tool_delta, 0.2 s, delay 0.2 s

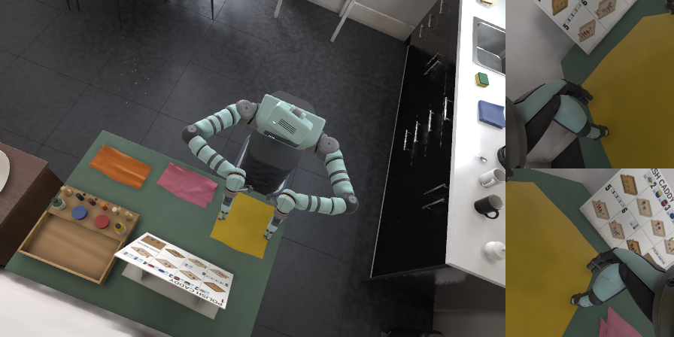R 135 1385 417, -1 100 -2, -36 -2 -93, 55, tips 13 6 105, 17 73 105, 3 73 105. L 335 1383 341, -1 100 -2, 35 2 93, 56, tips 13 -5 104, 18 -74 105, 3 -74 105. Base. Camera 2214, 17 89 42, 98 -19 0

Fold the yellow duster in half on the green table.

R500499517500500500501t500500500i500500500m500500500 L500500517500500500499t500500500i500499499 B500500500
